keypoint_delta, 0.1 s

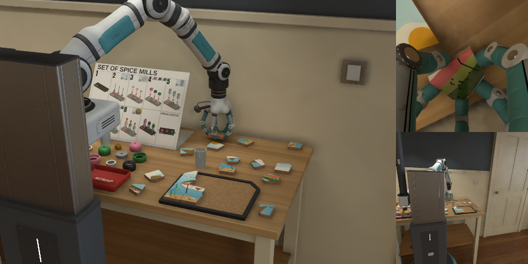R 76 749 1732, 0 100 0, 36 0 93, 45, tips 0 -35 147, 36 -11 146, 14 19 146, -19 26 146, -35 -11 146. Base. Camera 781, 0 40 92, 100 1 0

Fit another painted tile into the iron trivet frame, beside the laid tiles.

R494474466505500513496500485t500509497i489503497m493490495r506490496l512503496 B500500500
